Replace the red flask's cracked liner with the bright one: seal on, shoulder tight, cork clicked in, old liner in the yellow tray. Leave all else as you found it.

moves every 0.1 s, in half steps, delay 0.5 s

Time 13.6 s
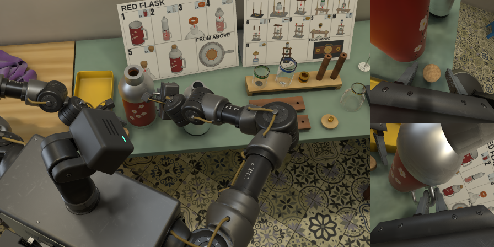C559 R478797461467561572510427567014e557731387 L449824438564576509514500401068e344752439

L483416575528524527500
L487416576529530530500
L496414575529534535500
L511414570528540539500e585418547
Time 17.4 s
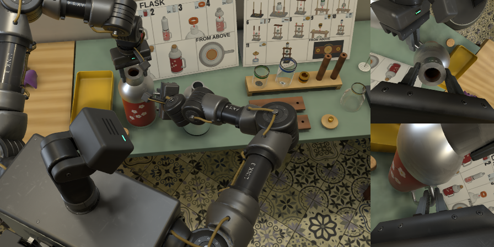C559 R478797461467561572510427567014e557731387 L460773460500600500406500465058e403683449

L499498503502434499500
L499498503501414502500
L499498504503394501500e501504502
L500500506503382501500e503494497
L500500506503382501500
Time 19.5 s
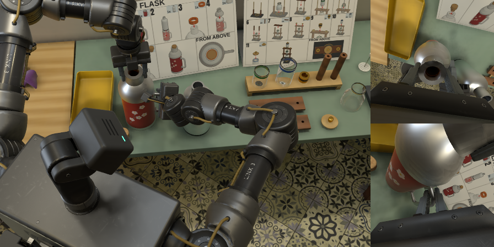C559 R478797461467561572510427567014e557731388 L460773459500600499596500528057e402685450

L497500505501404502500
L497500505501426502500e503490495
L497500503501456502500
hold
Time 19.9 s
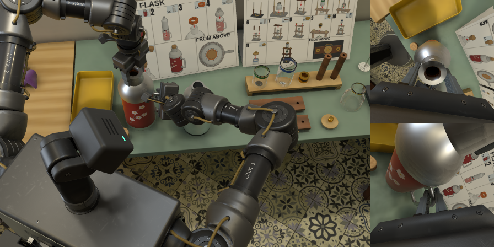C559 R478797461467561572510427567014e557731388 L460772459500600499549501587057e402685450

hold
hold
L500500500500500500500
hold
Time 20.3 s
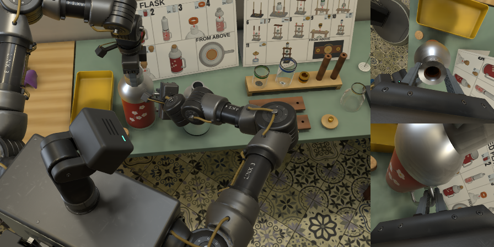C559 R478797461467561572510427567014e557731388 L460772459500600499492501600057e402685450

hold
hold
L500500500
hold
hold
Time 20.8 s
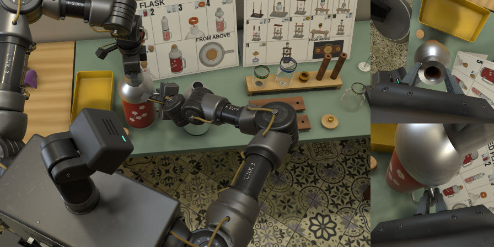C559 R478797461467561572510426567014e557731387 L461772459500600500488500599057e402684449

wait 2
L499500503500502500515
L497500503500506500500
L497500503500520500500
L500498500500540500500
L501498497500572500500
L501498497500600500500e506484492
L500500500500614500500
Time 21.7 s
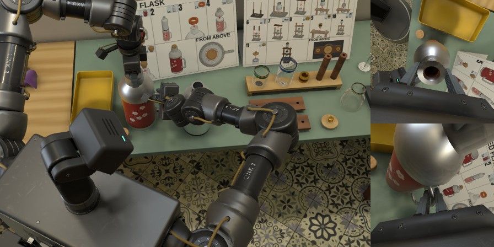C559 R478797461467561572510427567014e557731387 L460772459500600500489500599069e403684449

L500500500500620500500e506478487
L500500500500620500500
L499500498500618500500
L499498498500618500500
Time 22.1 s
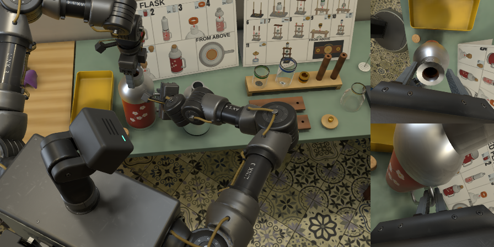C559 R478797461467561572510427567014e557731387 L460772460500600500524500597072e403683449

L500498500499618498500e499494498
L500500500499618498500
L500500500500618500500e500500500
L499500498500618500500
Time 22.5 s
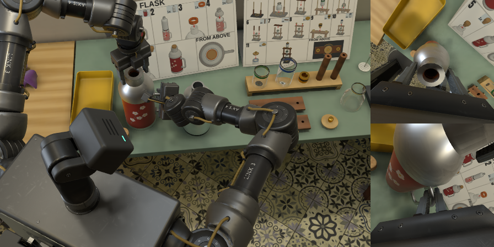C559 R478797461467561572510427567014e557731387 L460772460500600500587500549072e404679447

L502498499500618500500e500500500
L500500500500618500500e497506503
L500500500500618500500
L499500498499618498500e498502501
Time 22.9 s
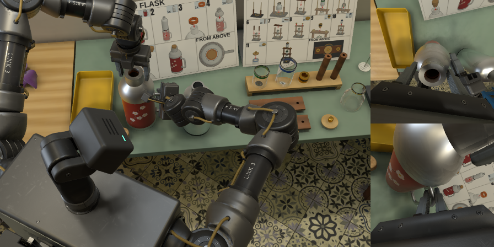C559 R478797461467561572510427567014e557731387 L460772460500600500592500460072e405677446

L501498497499618498500e498500501
L499500498500618500500
L500500500500618500500e501502502
L500498500500618500500
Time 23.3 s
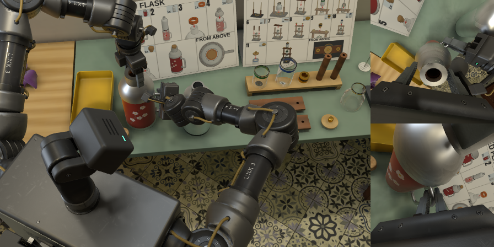C559 R478797461467561572510427567014e557731387 L460772460500600500543500410072e405678446

L500498500500614500476
L499500498500596500500
L501500497500568500500
L500500500500526500500
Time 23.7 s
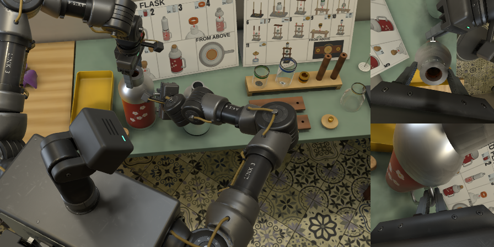C559 R478797461467561572510427567014e557731387 L460773460500600500463500407072e404677446

L500498500500484500500
L500498500500436500500
L500498500500400500500
L501498502500384500500
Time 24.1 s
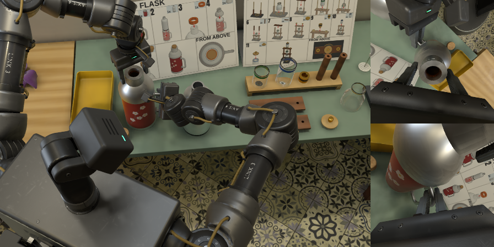C559 R478797461467561572510427567014e557731387 L460772460500600500411500454063e405676445

L501498502500380500500
L503498501500378500500
L503498501502380499500e494516508
L503498501502378499500
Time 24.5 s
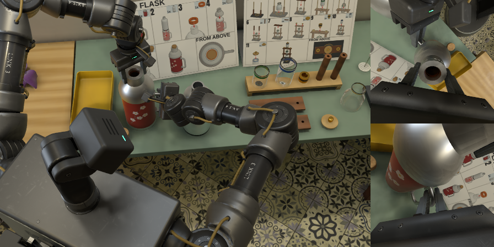C559 R478797461467561572510427567014e557731387 L460772459500600500422500438058e405677445

L501500502502378499500
L501500502502378499500
L501500504503380501500e501502502
L501500504503380501500e503492497
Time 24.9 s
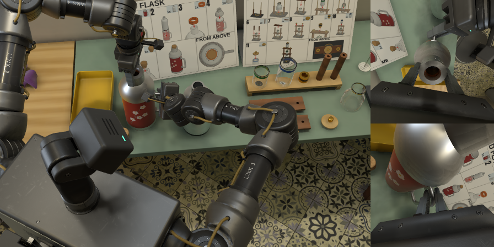C559 R478797461467562572510427567014e557731387 L460772459500600499492499400058e403681448

L501500504503380501500
L501500502503380501500e502500499
L499500504503378501500e501494497
L499500503503378501500
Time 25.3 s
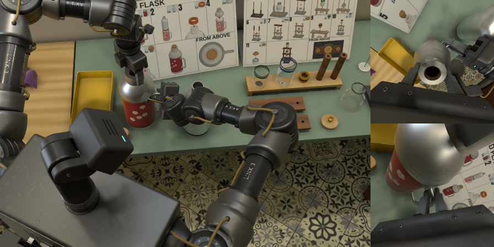C559 R478797461467561572510427567014e557731388 L460772459500600499568499427058e402685449

L499500503501378502500e502500499
L499500503501380502500e503496497
L499500503501380502500
L497500503501380502500e502500499
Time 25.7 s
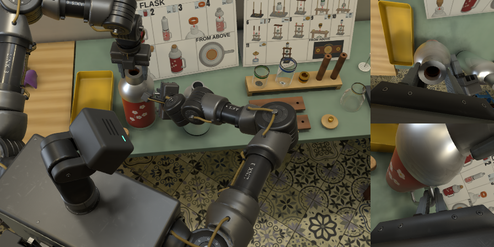C559 R478797461467561572510427567014e557731388 L460772459500600499600500499058e402685449

L497500503501382502500e501494497
L496500501501400502500
L496500501501422502500
L496500501501456502500
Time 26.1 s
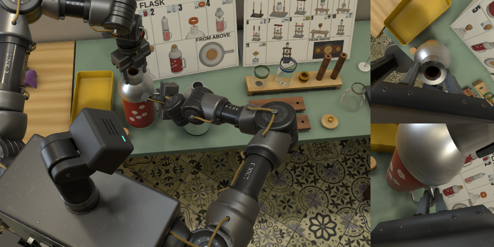C559 R478797461467561572510427567014e557731388 L461772459500600500568500573058e402684449

L496500501500480500500
hold
L498500501
hold
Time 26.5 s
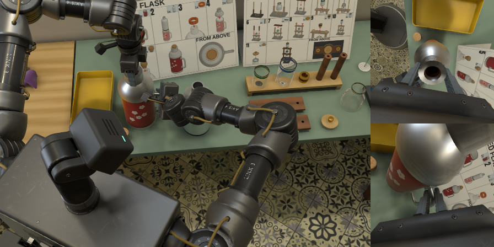C559 R478797461467561572510426567014e557731388 L461772459500600500502500600058e402684449

L500500500
hold
hold
hold
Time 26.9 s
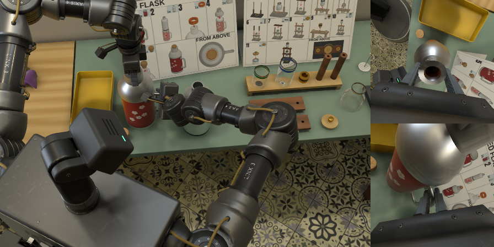C559 R478797461467561572510426567013e557731388 L460772459501600500488500599058e402685450

L500500500
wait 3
L498500501500502500514
L496500501500506500500e501490496
L496500501500522500500e500486494
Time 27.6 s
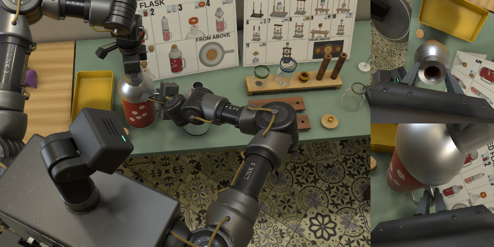C559 R478797461467561572510426567013e557731387 L461772459500600500488500599058e402685450

L498498501500542500500
L499498498500572500500
L501498497500600500500
L499500498500614500500e507482489
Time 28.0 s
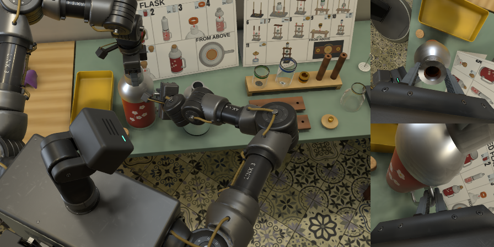C559 R478797461467561572510426567013e557731387 L461772459500600500488500599058e402685450

L500500500500618500500
L500498500500620500500
L501498497500620500500e509480489
L499500498500618500500
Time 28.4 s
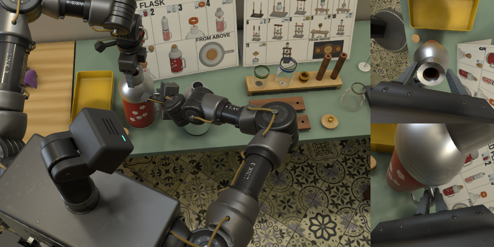C559 R478797461467561572510427567013e557731387 L460772460500600500524500597072e402683449

L500500500500618500500
L500500500500618500500e500500500
L502498499500618500500
L500500500500618500500
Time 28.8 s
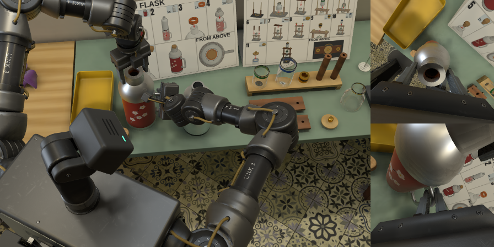C559 R478797461467561572510427567013e557731387 L460772460500600500587500549072e403680447

L500498500500618500500e497504503
L499498498500618500500
L500500500497618499500e496508506
L500500500500618500500
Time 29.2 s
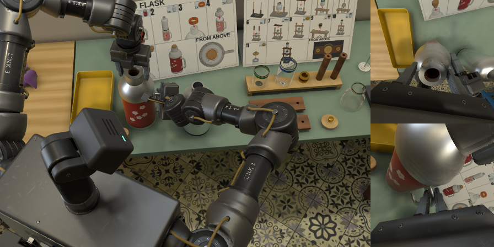C559 R478797461467561572510427567013e557731387 L460772460500600500595500470072e405677445

L500500500500618500500
L499500498500620500500e499504503
L501498497500620500500
L500500500500618500500
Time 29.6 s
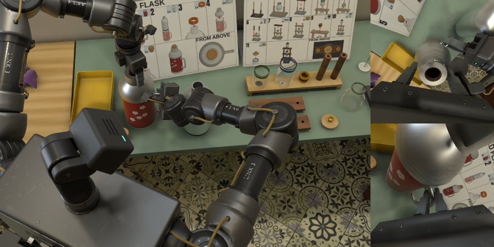C559 R478797461467561572510427567013e557731387 L460772460500600500543500410072e404677445

L500500500500616500476e498502501
L499498498498596501500
L500500500498568501500
L500500500500524500500
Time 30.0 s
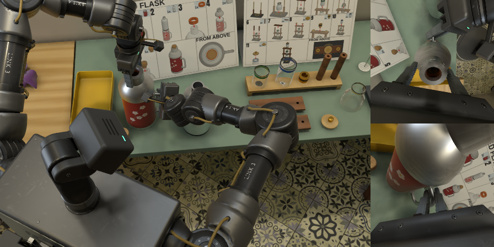C559 R478797461467561572510427567013e557731387 L460772459500600500464500407072e405677445

L500500500500484500500
L500498500500438500500
L500498500500402500500
L500498500502384499500
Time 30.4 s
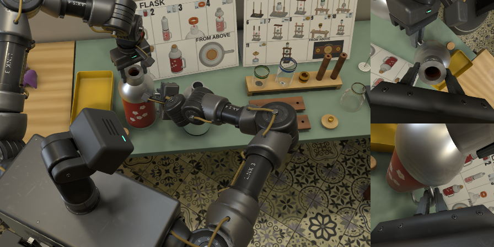C559 R478797461467561572510427567013e557731387 L460772460500600500411500454058e404677445

L500498500502380499500
L501498502502380499500
L501498502502380499500
L501498502502380499500e498512507
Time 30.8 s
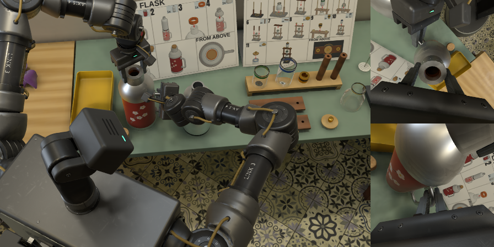C559 R478797461467562572510427567013e557731387 L460772460500600500422499438058e404678446

L501498502503380501500
L501498504503378501500e503496497
L501498504503378501500
L501498504503378501500e502498499
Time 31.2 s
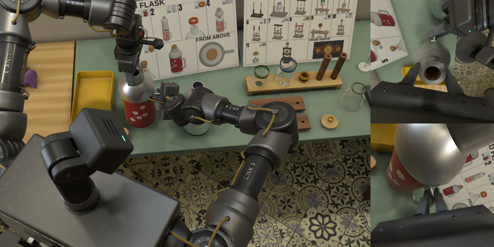C559 R478797461467562572510427567013e557731387 L460772459500600499492499400058e403682448

L499498503503380501500e503492497
L499498503503380501500
L499498503503380501500e503494497
L499498503501378502500e505492496
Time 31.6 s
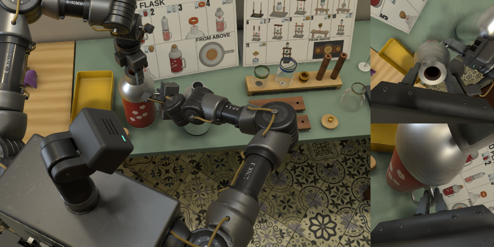C559 R478797461467561572510427567013e557731387 L460771459500600499568499427058e402684449

L499498503501378502500
L499498503501380504500e504498499
L497498503501380502500e505494496
L496496501499378503500
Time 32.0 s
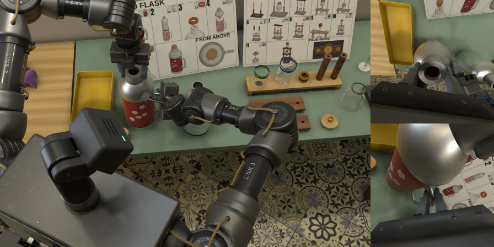C559 R478797461467561572510427567013e557731388 L460771459501600499600499499058e402684449

L496498501499382503500e502500499
L496496501499400503500e505492496
L498498501501424502500
L497496499501456502500
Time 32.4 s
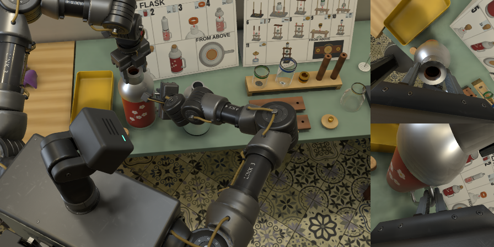C559 R478797461467561572510427567013e557731388 L461771459501600500568499573058e402684449

L497494499501482502500
hold
hold
hold
